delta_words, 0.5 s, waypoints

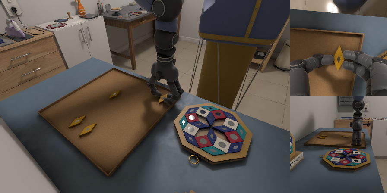R 58 448 519, 0 100 0, 80 0 -60, 20, tips 0 -23 158, 15 19 159, -15 20 160. Camera 461, -3 64 77, 100 5 0

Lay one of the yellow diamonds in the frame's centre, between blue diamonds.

R right 1 up 6 near 1 ccw 1 close 15t500506497i500496499m500494498
